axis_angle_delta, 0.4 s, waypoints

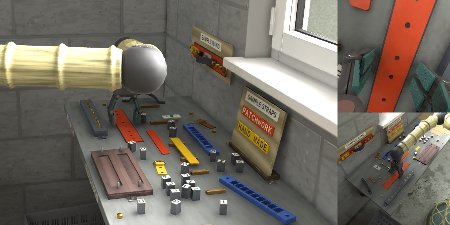R 671 17 22, -2 0 -100, -99 14 2, 69. Camera 88 -1552 612, 41 86 -32, 91 -42 4

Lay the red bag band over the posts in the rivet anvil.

position: 0.1 0.0 -0.8; rotation: 0.18 -0.43 -0.89 0.3
